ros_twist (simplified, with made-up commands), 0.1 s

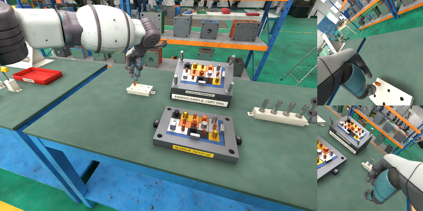R 624 -301 171, 0 0 -100, 98 18 0, 23, tips 21 37 153, 33 79 155, 9 80 155. L 906 355 77, -17 11 -98, -56 -83 1, 11, tips 21 -36 153, 23 -80 155, 9 -54 92. Base. Camera 261 25 425, 76 23 -61, 29 -96 0

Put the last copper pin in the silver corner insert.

right_twist: {linear: {x: 0.000, y: 0.000, z: 0.000}, angular: {x: 0.00, y: 0.00, z: 0.00}}
right_gripper: {position: 0.023}
right_thumb: {thumb_x: 0.000, thumb_y: 0.000, thumb_z: 0.000}
right_index: {index_x: 0.000, index_y: 0.000, index_z: 0.000}
right_middle: {middle_x: 0.000, middle_y: 0.000, middle_z: 0.000}
left_twist: {linear: {x: 0.004, y: 0.001, z: 0.001}, angular: {x: -0.03, y: 0.01, z: -0.01}}
left_gripper: {position: 0.011}
left_thumb: {thumb_x: 0.000, thumb_y: 0.000, thumb_z: 0.000}
left_index: {index_x: 0.000, index_y: 0.000, index_z: 0.000}
left_middle: {middle_x: 0.000, middle_y: 0.000, middle_z: 0.000}
cmd_vel: {linear: {x: 0.000, y: 0.000}, angular: {z: 0.00}}
